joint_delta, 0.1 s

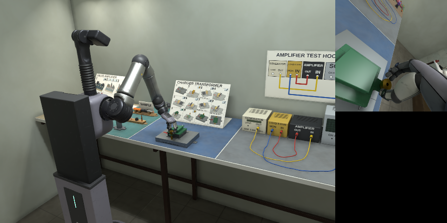R joints 138 -1 3 113 -48 -51 150, 414 -234 86, 0 0 -100, -29 -96 0, 27, tips 10 19 104, 20 57 104, 5 59 105, -9 36 47. Torso joints 753. Base. Camera -867 -1021 766, 79 50 -35, 51 -86 -6

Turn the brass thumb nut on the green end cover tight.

R558420455640233727484499t500500500m500500500r500500500 B500500500
